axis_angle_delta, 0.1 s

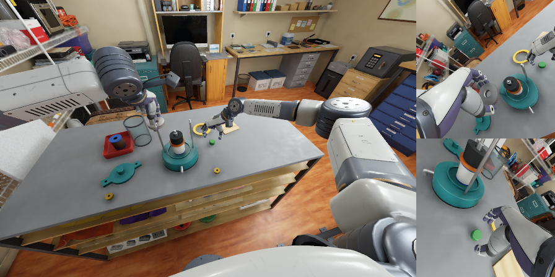R 630 -181 58, 0 1 -100, 53 85 0, 63, tips 15 8 125, 24 86 125, 6 86 125, -10 41 66, -21 39 60. L 547 56 268, -1 0 -100, -100 4 1, 52, tips 15 -12 124, 24 -80 125, 6 -80 125, -10 -43 56, -22 -41 51. Base. Camera 128 -21 569, 68 -18 -71, -26 -97 0

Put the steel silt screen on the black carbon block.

right position: 0.0 0.0 0.0; gripper: 6.4; thumb: 0.0 0.0 0.0; index: 0.0 0.1 0.0; middle: 0.0 0.0 0.0; little: 0.0 0.0 0.0
left position: 2.7 -4.1 -0.9; rotation: -0.20 -0.71 0.68 0.7; gripper: 3.7; thumb: 0.1 -2.2 -0.3; index: -0.1 1.1 -0.2; middle: 0.0 1.2 -0.3; ring: 0.0 0.1 0.0; little: 0.1 0.0 0.0
